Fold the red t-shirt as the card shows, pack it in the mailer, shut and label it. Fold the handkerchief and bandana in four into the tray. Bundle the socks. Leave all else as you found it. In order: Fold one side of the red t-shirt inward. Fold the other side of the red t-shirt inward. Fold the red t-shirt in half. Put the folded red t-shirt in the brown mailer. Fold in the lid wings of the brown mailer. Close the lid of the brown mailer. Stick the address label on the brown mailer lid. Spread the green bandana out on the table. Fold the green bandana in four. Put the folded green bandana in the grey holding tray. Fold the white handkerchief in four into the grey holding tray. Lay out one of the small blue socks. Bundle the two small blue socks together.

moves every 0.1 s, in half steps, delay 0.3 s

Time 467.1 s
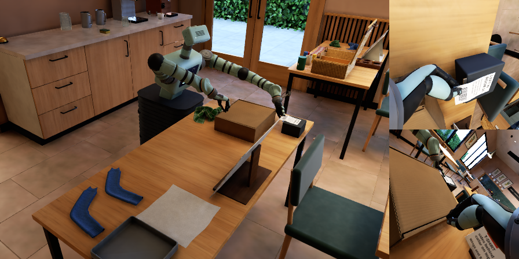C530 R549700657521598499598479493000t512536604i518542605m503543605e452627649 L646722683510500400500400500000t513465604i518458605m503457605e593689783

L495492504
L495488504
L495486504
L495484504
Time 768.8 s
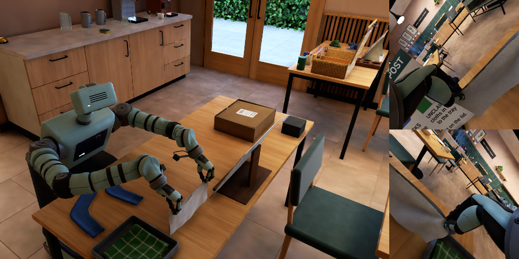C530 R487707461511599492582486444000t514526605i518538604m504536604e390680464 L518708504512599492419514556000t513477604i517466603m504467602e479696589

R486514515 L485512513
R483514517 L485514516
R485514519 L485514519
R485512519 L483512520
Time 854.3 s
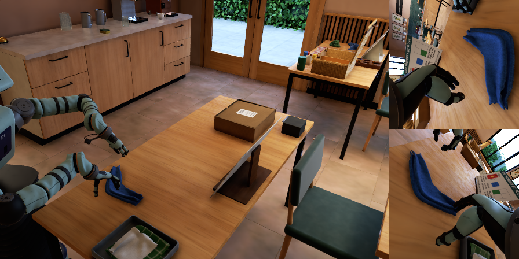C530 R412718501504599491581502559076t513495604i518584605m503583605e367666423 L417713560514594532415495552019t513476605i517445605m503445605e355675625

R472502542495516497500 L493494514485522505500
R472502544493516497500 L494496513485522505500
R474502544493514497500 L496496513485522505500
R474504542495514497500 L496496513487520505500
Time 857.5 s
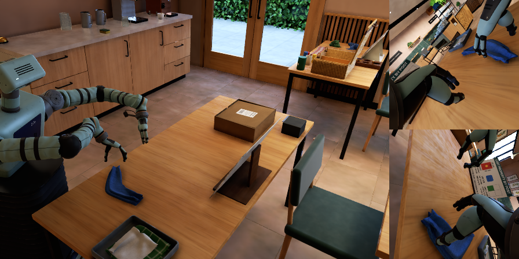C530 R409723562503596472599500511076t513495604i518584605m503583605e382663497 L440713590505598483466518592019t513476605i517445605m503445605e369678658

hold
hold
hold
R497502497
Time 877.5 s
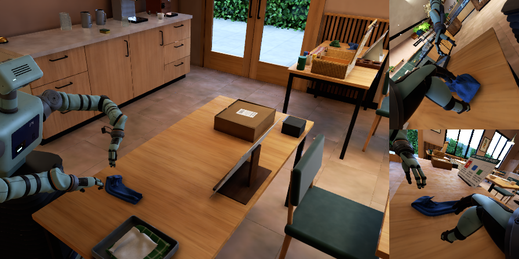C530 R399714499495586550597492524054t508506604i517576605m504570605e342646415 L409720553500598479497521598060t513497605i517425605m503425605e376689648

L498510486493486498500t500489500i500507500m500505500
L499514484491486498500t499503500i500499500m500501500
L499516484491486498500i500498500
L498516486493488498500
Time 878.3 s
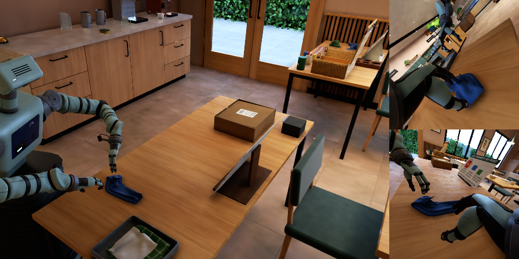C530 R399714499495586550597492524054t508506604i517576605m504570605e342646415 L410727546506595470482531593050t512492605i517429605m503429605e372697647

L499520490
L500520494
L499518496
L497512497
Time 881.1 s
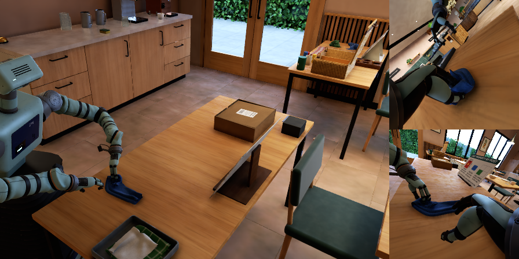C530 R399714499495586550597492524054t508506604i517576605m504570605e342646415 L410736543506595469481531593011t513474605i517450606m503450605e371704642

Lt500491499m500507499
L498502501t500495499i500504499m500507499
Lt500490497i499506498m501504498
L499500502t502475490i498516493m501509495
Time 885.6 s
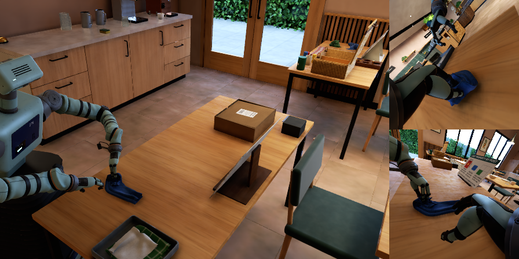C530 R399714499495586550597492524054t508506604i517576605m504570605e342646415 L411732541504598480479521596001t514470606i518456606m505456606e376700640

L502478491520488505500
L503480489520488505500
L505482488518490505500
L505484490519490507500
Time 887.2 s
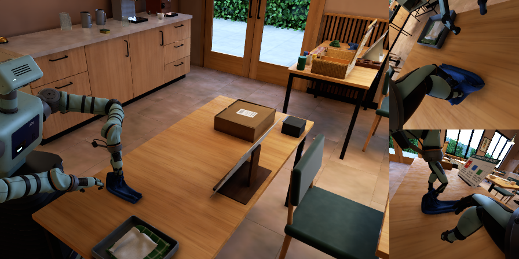C530 R399714499495586550597492524054t508506604i517576605m504570605e342646415 L416722533481594528449466579001t513470606i518457606m505456606e399677612

L503498495505494503500
hold
L498496501500498500500
hold
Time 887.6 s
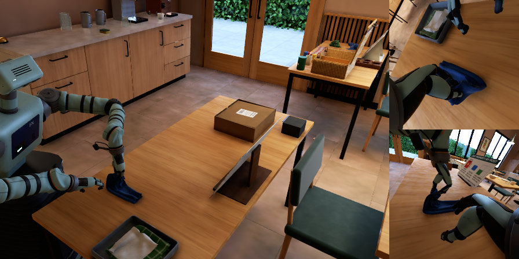C530 R399714499495586550597492524054t508506604i517576605m504570605e342646415 L418722531476591532444459573001t513470606i518457606m505456606e401675606

hold
L502498499502498501500
L503498497505496503500
L507498494506494507500
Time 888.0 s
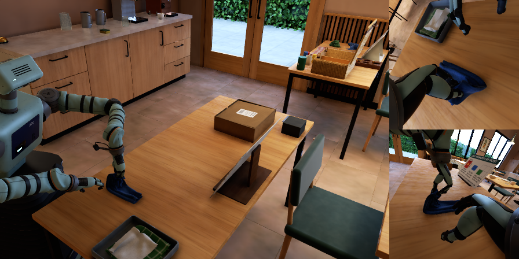C530 R399714499495586550597492524054t508506604i517576605m504570605e342646415 L418722530475591532444459572001t513470606i518457606m505456606e401674606

L508498493506492507500
L510500491509490508500
L512500490510490507500
L512500490509490508500
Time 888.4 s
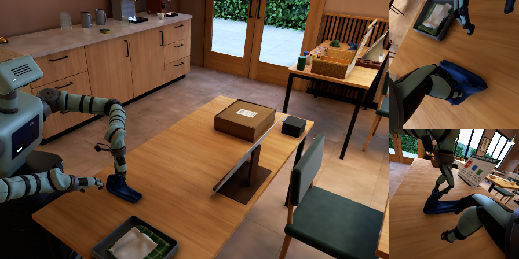C530 R399714499495586550597492524054t508506604i517576605m504570605e342646415 L419722529470589535443454568001t513470606i518457606m505456606e402673602

L512500490509490508500
L510502491508488506500
L510504493506488507500
L510506493507490508500
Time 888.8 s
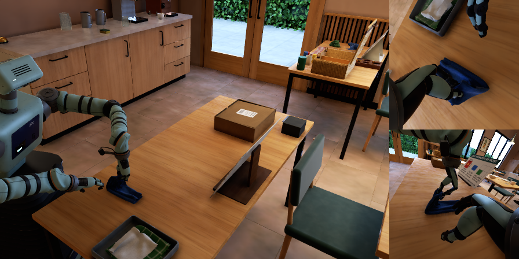C530 R399714499495586550597492524054t508506604i517576605m504570605e342646415 L422722527461584539441445559001t513470606i518457606m505456606e402671594

L510508493507490508500
L510508493506490507500
L508508493506492505500
L507508494505492503500
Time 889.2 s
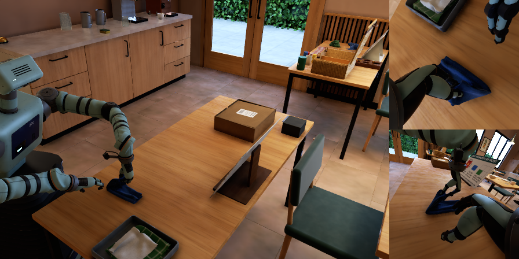C530 R399714499495586550597492524054t508506604i517576605m504570605e342646415 L425724525452578539440438551001t513470606i518457606m505456606e402671587

L507508496503492503500
L505508496501494504500
L503508497503496503500
L504506499
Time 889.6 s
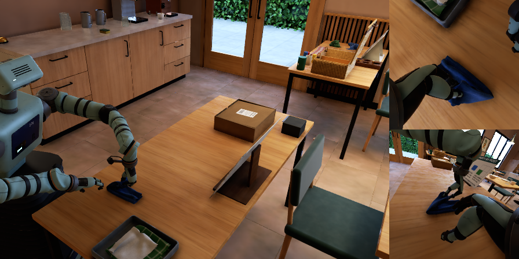C530 R399714499495586550597492524054t508506604i517576605m504570605e342646415 L427727523446575539440434544001t513470606i518457606m505456606e401672581

L502502499500498500500
hold
L499498502500500500500
hold
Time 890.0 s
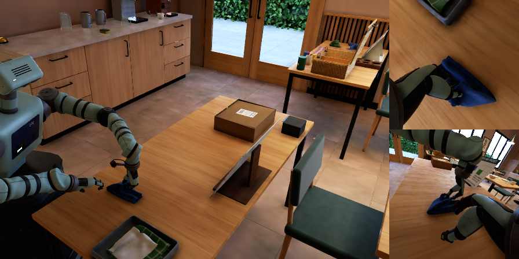C530 R399714499495586550597492524054t508506604i517576605m504570605e342646415 L428729522444573539440432542001t513470606i518457606m505456606e400673578

hold
L497496503
hold
Lt499488494i499498500m498494499
Lt495513499i500492501
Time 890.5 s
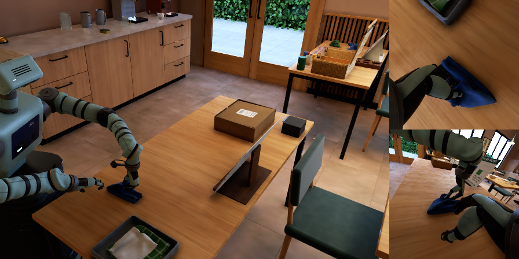C530 R399714499495586550597492524054t508506604i517576605m504570605e342646415 L428729522444573539440432542001t513470606i518457606m505456606e400673578

Lt495514499i500492501
Lt496518500i500492501
Lt498511499i500492500
Li500492500
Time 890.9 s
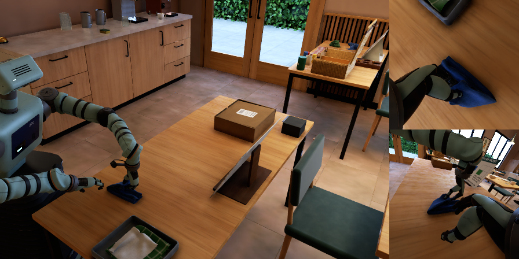C530 R399714499495586550597492524054t508506604i517576605m504570605e342646415 L428729522444573539440432542009t510473605i517452606m504451605e400673578

Li500495499
Li500500499
hold
hold
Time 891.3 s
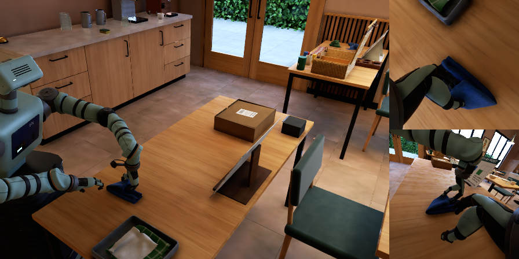C530 R399714499495586550597492524054t508506604i517576605m504570605e342646415 L428729522444573539440432542028t507487604i518442607m503450605e400673578

Li500501499
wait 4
L497496503
hold
hold
hold
L501494502
L504494499499500498500
L507492496497500497500
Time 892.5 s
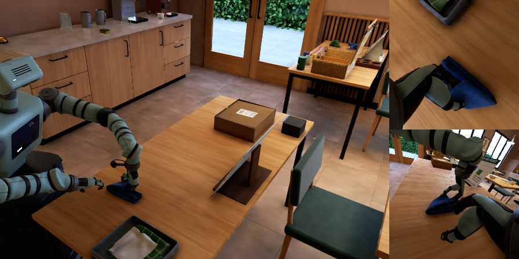C530 R399714499495586550597492524054t508506604i517576605m504570605e342646415 L428729522444573539440432542028t507488604i518444605m503450605e400673578

L508488493496498495500
L510484493495498491500
L511482495493500490500
L511480495492500488500
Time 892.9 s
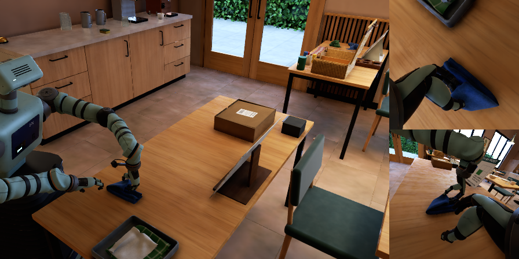C530 R399714499495586550597492524054t508506604i517576605m504570605e342646415 L430728520445575538438434542028t507488604i518444605m503450605e399672576

L507478496490500488500
L502476499490502486500
L499474502489502484500
L495476504487502485500
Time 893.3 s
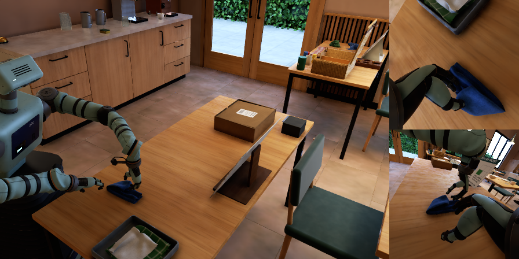C530 R399714499495586550597492524054t508506604i517576605m504570605e342646415 L433724518452581533433442546028t507488604i518444605m503450605e400670579

L495478504487504485500
L495482506492504488500
L495486504493502492500
hold
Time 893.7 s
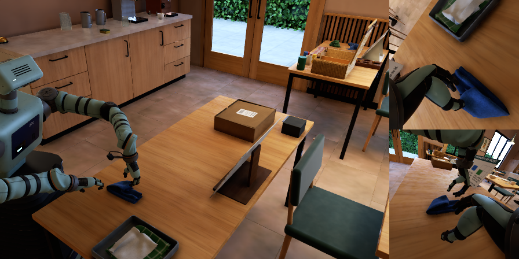C530 R399714499495586550597492524054t508506604i517576605m504570605e342646415 L433720518463589526428455552028t507488604i518444605m503450605e402669587

L499496502
L499496502
hold
Lt505495500i500495500m500488500
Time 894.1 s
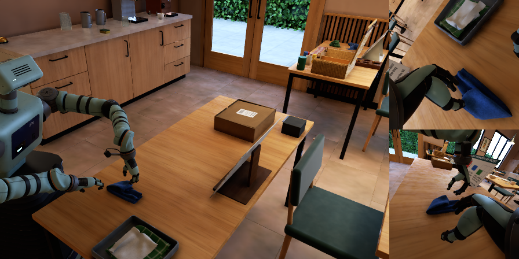C530 R399714499495586550597492524054t508506604i517576605m504570605e342646415 L433718518467591524427459554028t507488604i518444605m503450605e402669590

L495494504497502497500t505501500i500489500m500485500
L492492507495504491500t505507500i500485500m500483500
L490490509492504488500m500486500
L486488510488506487500
L483490511487506485500
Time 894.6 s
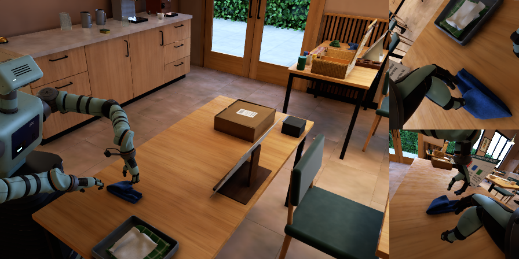C530 R399714499495586550597492524054t508506604i517576605m504570605e342646415 L432718519469592523426461556037t511487604i518436605m503439605e402669592

L481490514486506481500
L479492514484508482500
L477494515484510482500
L477496515484508482500
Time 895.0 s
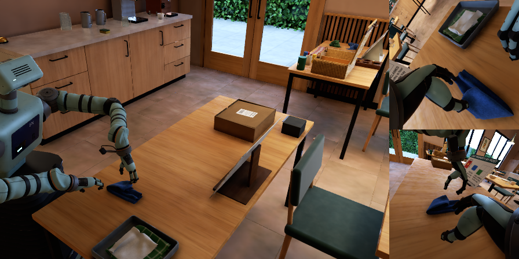C530 R399714499495586550597492524054t508506604i517576605m504570605e342646415 L430716520481597516425475561053t513494604i518428605m503428605e402670602

L476498517483508484500
L474500518483508484500
L474502518483508484500
L472506519483510484500
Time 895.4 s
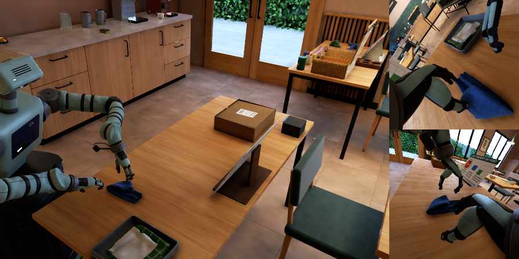C530 R399714499495586550597492524054t508506604i517576605m504570605e342646415 L426716523497600504427495568054t513494604i518428605m503427605e400675613

L470508519483510484500
L472508519483508486500
L474508518486508487500
L479506514489506491500
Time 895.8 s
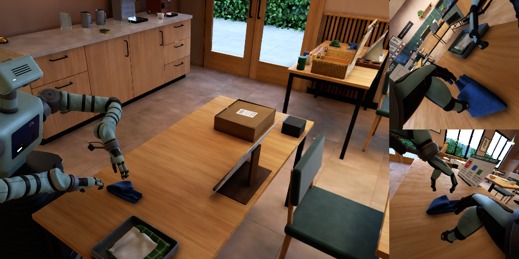C530 R399714499495586550597492524054t508506604i517576605m504570605e342646415 L421717526509599491433513573054t513494604i518428605m503427605e395681623

L484504509492504494500
L491502505
hold
hold
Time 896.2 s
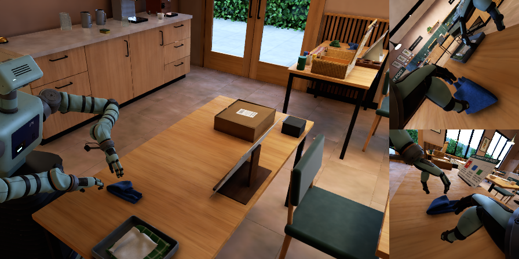C530 R399714499495586550597492524054t508506604i517576605m504570605e342646415 L416719529517596480438526574054t513494604i518428605m503427605e390687630

hold
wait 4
L503498497502500501500
L508500493505496503500
L514504492508494506500
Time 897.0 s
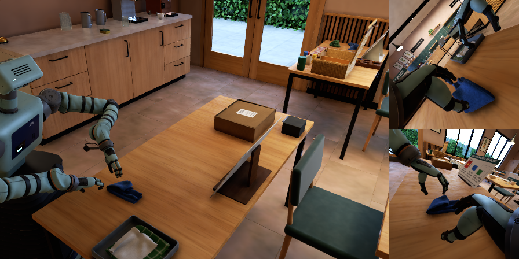C530 R399714499495586550597492524054t508506604i517576605m504570605e342646415 L416719530517596480439527574054t513494604i518428605m503427605e390687631

L516506491509492510500
L518508491509492510500
L516510491511492509500
L512514492509492508500
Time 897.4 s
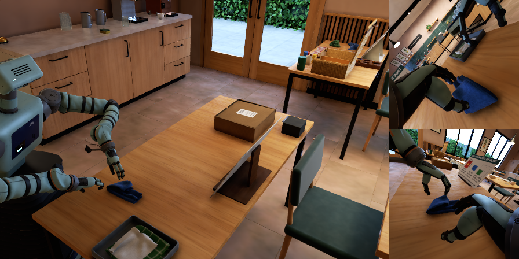C530 R399714499495586550597492524054t508506604i517576605m504570605e342646415 L419721528513598485434520573054t513494604i518428605m503427605e392685626

L508514493509492508500
L505516496506494507500
L503516497506496505500
L502512499
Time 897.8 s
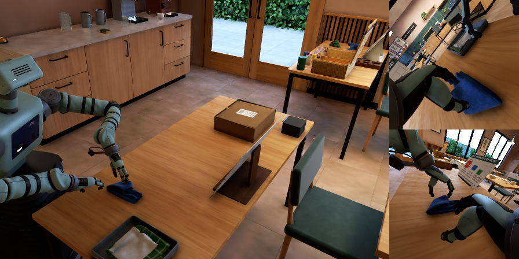C530 R399714499495586550597492524054t508506604i517576605m504570605e342646415 L422724526507600493429510570054t513494604i518428605m503427605e395685620

L500508500501498502500
hold
hold
L498498501
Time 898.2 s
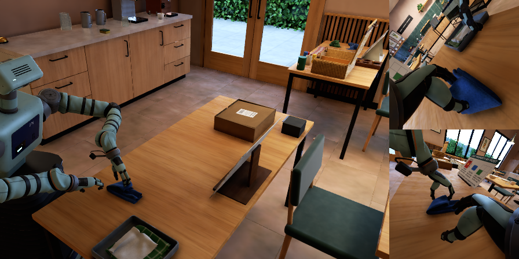C530 R399714499495586550597492524054t508506604i517576605m504570605e342646415 L423728526504600496427506568054t513494604i518428605m503427605e395686618

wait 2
L499498502
L499502502
L498504501
L498506501
L498508501502498499500
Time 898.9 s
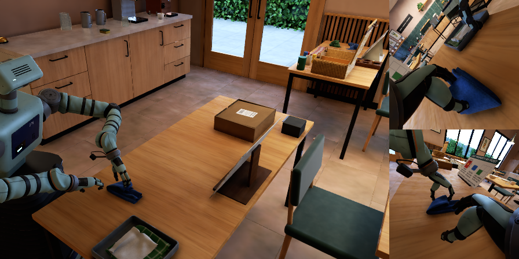C530 R399714499495586550597492524054t508506604i517576605m504570605e342646415 L423729526504600496427506568054t513494604i518428605m503427605e395686618

L498508501
L498508501
L499508502
L501508502
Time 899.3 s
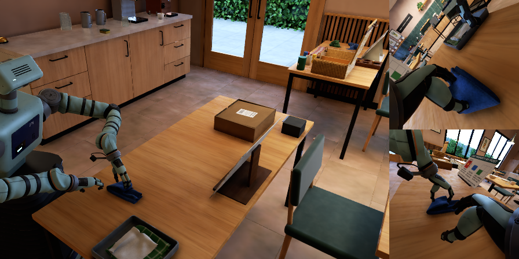C530 R399714499495586550597492524054t508506604i517576605m504570605e342646415 L423731526504600497426505568054t513494604i518428605m503427605e395688617

L500508500
L498508501
L498508501
L498508501t499500501
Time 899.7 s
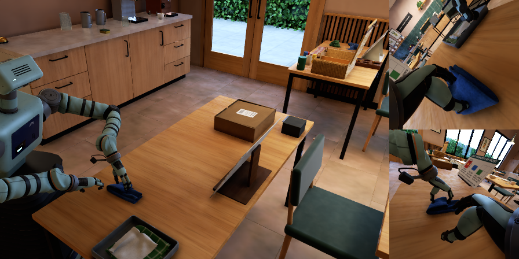C530 R399714499495586550597492524054t508506604i517576605m504570605e342646415 L423733526504600497426505567054t513494604i518428605m503427605e394689617

L499506502
L499504502t499499501
hold
hold
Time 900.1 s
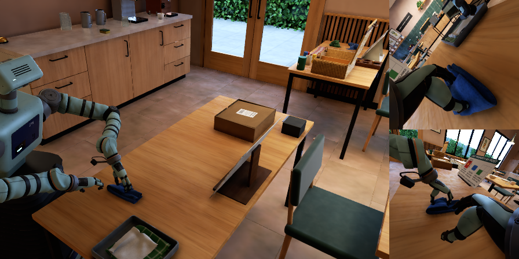C530 R398714499495586550597492524054t508506604i517576605m504570605e342646415 L423736526504600497426505567054t513495604i518428605m503427605e394690617

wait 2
Lt499501499i500501500
Lt500497500i500504500m500502500
Lt500492500i500507500m500503500
Lt500493500m500504500
Lt500495500i500503500
Li500502500m500503500
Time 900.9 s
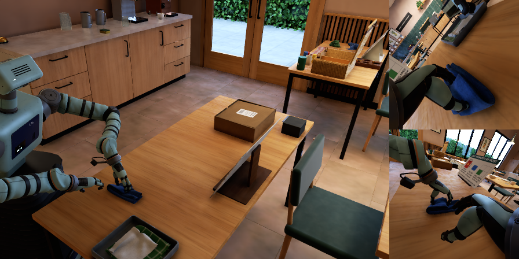C530 R398714499495586550597492524054t508506604i517576605m504570605e342646415 L423736526504600497426505567052t513493605i518430605m503428605e394690617

Lt500499500
L498496501
L498490501
L499482502m500501500
L499476502498500499500
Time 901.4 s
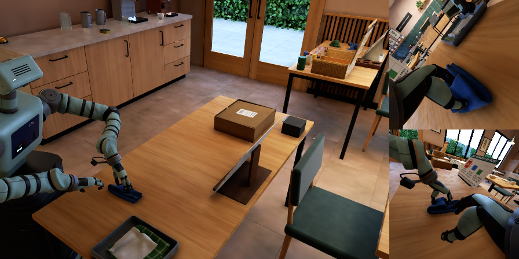C530 R398714499495586550597492524054t508506604i517576605m504570605e342646415 L423736526504600497426505567044t513490605i518434605m503432605e394690617

L498470501497500497500m500501500
L497468503497502497500
L489468505494508493500i500501500
L483468507488514489500t500503500i500494500m500496500
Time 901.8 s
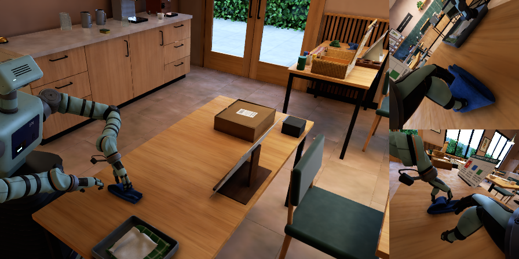C530 R399714499495586550597492524054t508506604i517576605m504570605e342646415 L423732526505600496426506567042t513489605i518435605m503433605e394688618

L480476510486518489500t500505500i500493500m500494500
L478488511486518489500
L480498510486518489500i500497500
L482502509489516491500
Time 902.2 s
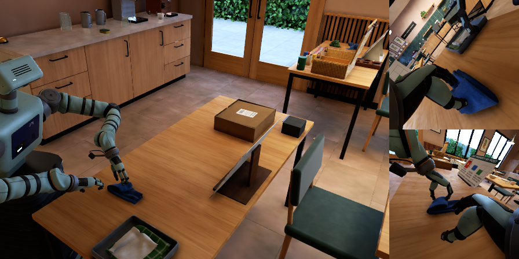C530 R399714499495586550597492524054t508506604i517576605m504570605e342646415 L420725527511599488434516573048t513491605i518431605m503431605e393687624

L485502506491514492500
L489504505493510496500
L493502504495506497500
hold
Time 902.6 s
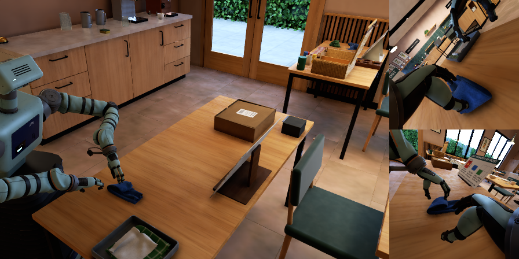C530 R399714499495586550597492524054t508506604i517576605m504570605e342646415 L417726528516596479444526578053t513493605i518428605m503428605e389690630

hold
L498500501500498500500
L501506502
L501512504498496501500
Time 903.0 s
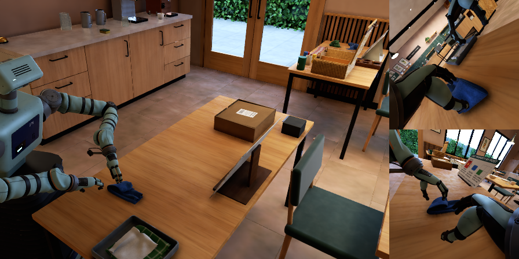C530 R399714499495586550597492524054t508506604i517576605m504570605e342646415 L416726529517595475448530580053t513494605i518428605m503428605e387691632

L501516504498496501500
L501518502498496501500
L501518502
L500518500
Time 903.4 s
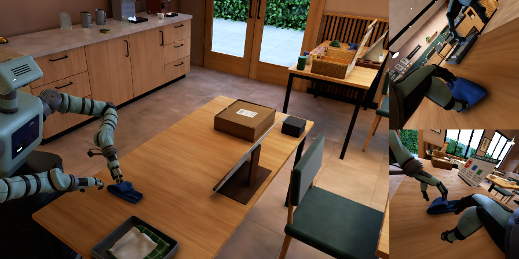C530 R399714499495586550597492524054t508506604i517576605m504570605e342646415 L417729529517595475446530578053t513494605i518428605m503428605e386693632

L500516500
L500512500
L500508500
hold
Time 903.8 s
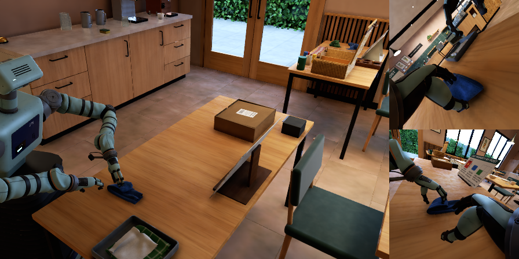C530 R399714499495586550597492524054t508506604i517576605m504570605e342646415 L417734529517595475445531577053t513494605i518428605m503428605e385696632

hold
hold
Lt500495500i500505500m500505500
hold
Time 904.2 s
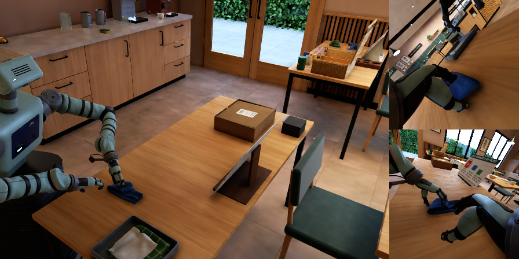C530 R399714499495586550597492524054t508506604i517576605m504570605e342646415 L417735529517595475445530577053t513494605i518428605m503428605e384697631

Lt500495500i500505500m500505500
Lt500496500i500505500m500505500
Lt500496500i500505500m500505500
Lt500496500i500505500m500505500
L499498498t500496500i500505500m500505500
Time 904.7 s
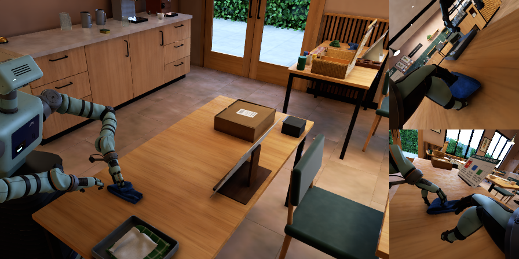C530 R399714499495586550597492524054t508506604i517576605m504570605e342646415 L417735529517595475445531577042t513488605i518434605m503434605e384697631

Lt500496500i500505500m500505500
L498500501t500496500i500505500m500505500
Lt500495500i500505500m500505500
Lt500495500i500505500m500505500
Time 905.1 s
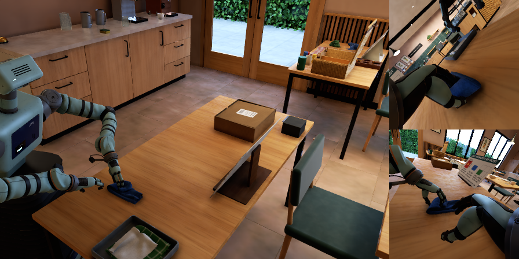C530 R399714499495586550597492524054t508506604i517576605m504570605e342646415 L417735529517595475445531577032t513484605i518440605m503440605e384697631

L500498500t500495500i500505500m500505500
L500500500t500495500i500505500m500505500
Lt499495500i500506500m500506500
L498500501t499494500i500506500m500506500
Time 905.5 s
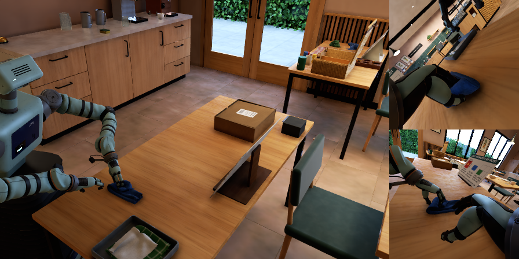C530 R399714499495586550597492524054t508506604i517576605m504570605e342646415 L418736529517595475445531577022t513479605i518445605m503445606e384698631

Lt500494499i500507499m500507499
L498502501t500492499i500507499m500507499
Lt500496499i500507499m500508498
L499500502t500497499i500507499m500502498
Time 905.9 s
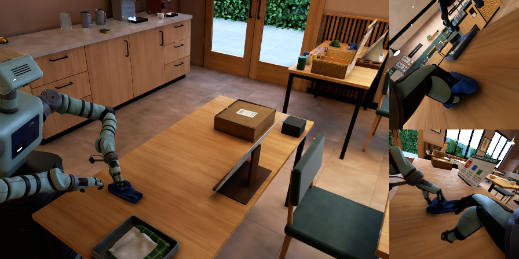C530 R398714499495586550597492524054t508506604i517576605m504570605e342646415 L418736529517595475445531577014t513476605i518450606m503449606e384698631

Lt501484495i499511496m501507497
Lt503470488i498518491m501511494
Lt505462481i498524487m501515493
Li497523487
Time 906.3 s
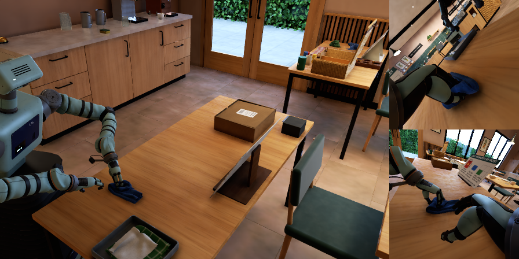C530 R398714499495586550597492524054t508506604i517576605m504570605e342646415 L418736528517595474445531577011t513475605i518453606m503451606e384698631

L500500500
hold
Li497524487
Lt504466482m500513494
hold
